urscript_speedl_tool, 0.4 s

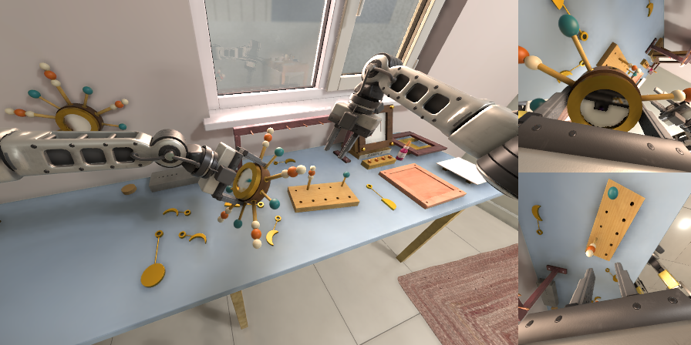R 224 269 437, -24 97 -3, 68 15 -72, 36. L -18 305 333, 73 64 22, 49 -73 48, 104. Base. Camera 486, 0 63 78, 100 0 0

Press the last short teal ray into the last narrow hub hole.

speedl(in_tool([0.205, 0.071, 0.120, -0.24, 0.49, -0.03]), a=5) # right
rq_move(172) # right
speedl(in_tool([0.000, 0.000, 0.000, 0.00, 0.00, 1.58]), a=5) # left
rq_move(37) # left
set_base([0.000, 0.000, 0.000])
